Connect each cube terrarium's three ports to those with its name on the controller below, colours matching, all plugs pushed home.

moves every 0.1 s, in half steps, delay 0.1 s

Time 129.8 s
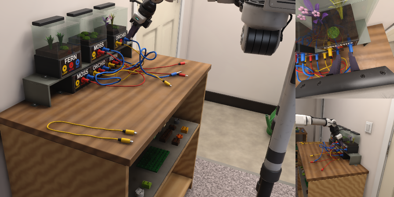C526 R489599597452586519537500593024e605544577

R500496386500454500500e516510499
R499500392498444500500e511520502
R498500399498438498500
R499502405498436498500
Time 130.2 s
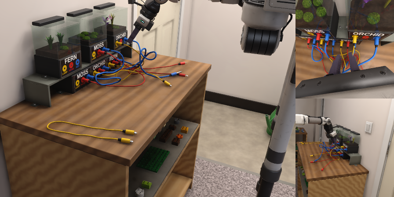C526 R489598575449586503506500600024e609545576

R500502407500434500500
R502504408500434500500e485538509
R504504406500434498500e475530508
R504506408498434498500e467528508
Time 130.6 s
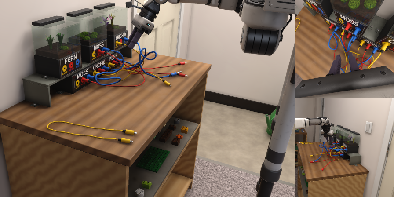C526 R490598557453586481462499592024e607552578

R504506410500434498500
R504508410500434500500
R504508410500434500500e446526505
R505510412500434498500e436524503
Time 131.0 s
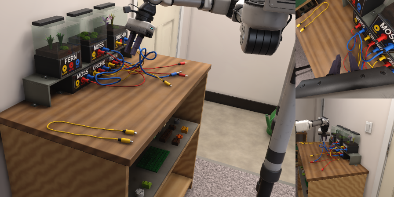C526 R491599538467586462425499566024e599558579

R505510414500434498500e429518500
R507512415500434500500
R508512417500436500500e426514495
R509514415500436500500e421514492
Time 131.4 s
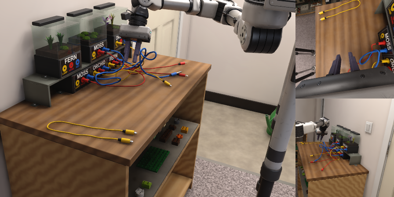C526 R493602521487587452403500526024e586562579

R508514417500434500500e414508485
R508516419500434500500e413508481
R507514422500434500500
R508516419502436500500
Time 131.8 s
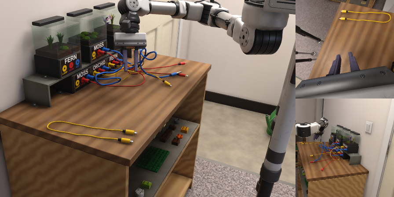C526 R495604505509587451402500480024e570564576

R506516420502436500500
R507518422500436500500e407502457
R507518424500434500500
R505518426500434500500
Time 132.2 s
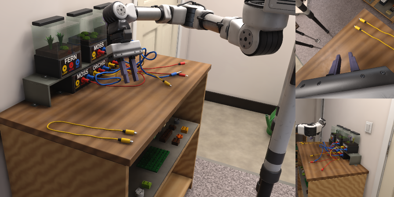C526 R496608489530587461420500439024e551566568

R503516424500436500500e412506438
R503522422500438500500e415504432
R504526416500442500500e415504422
R502532410500448500500e420514417
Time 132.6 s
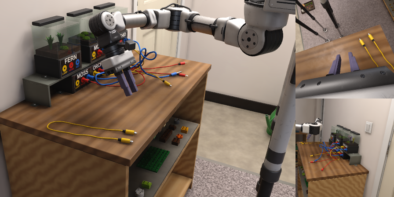C526 R498612473544587478455500411024e534567555

R501534411500458502500e431512419
R500538417500470502500e444516427
R501538435500484502500e462516444
R501538457500494500500e480518467
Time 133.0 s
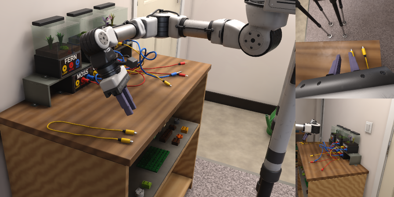C526 R498619456548587491480500402024e520569539

R500528478
R499514492
hold
hold
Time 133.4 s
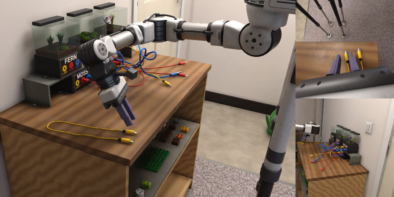C526 R498624452548587491481500402024e517572534

hold
R498514498500502498500
R495528495499502496500
R495538495499502496500
R497534496
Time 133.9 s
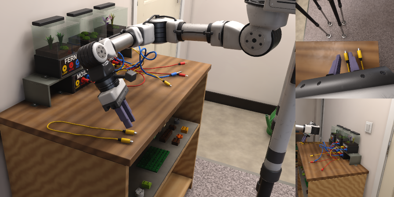C526 R498626451549587491480500402024e517574533

R498528500
R500518500498500500476
R500510500
R500504500500500500500
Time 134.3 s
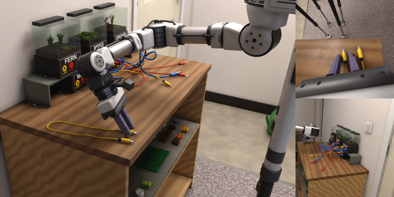C526 R497632451549586490480500402024e517578532

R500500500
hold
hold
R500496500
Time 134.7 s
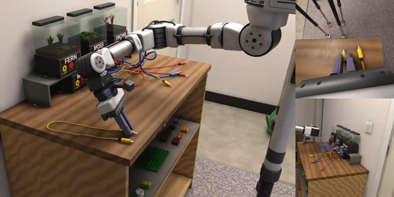C526 R497632451549586490480500402011e517578532

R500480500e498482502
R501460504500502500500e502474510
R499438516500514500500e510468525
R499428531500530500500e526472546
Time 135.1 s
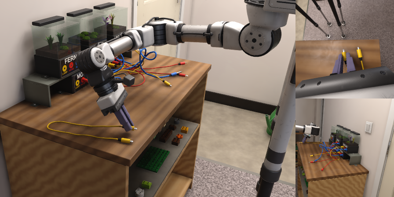C526 R497627451549586489479500402012e517575533

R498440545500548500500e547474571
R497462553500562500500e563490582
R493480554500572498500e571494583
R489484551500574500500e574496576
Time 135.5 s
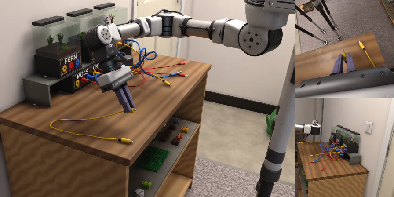C526 R497617461542587473446500416011e525571545

R486486549500576500500e575494568
R482484548500576500500e576494562
R476484549500576500500e577490558
R474484547500574500500e574484550
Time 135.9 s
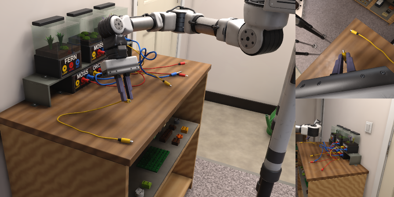C526 R493614470523586455411500454011e540570560

R472484548500574500500e570480542
R470482548500576500500e563474538
R468480550500576500500e560472530
R468484550500576500500e557466524
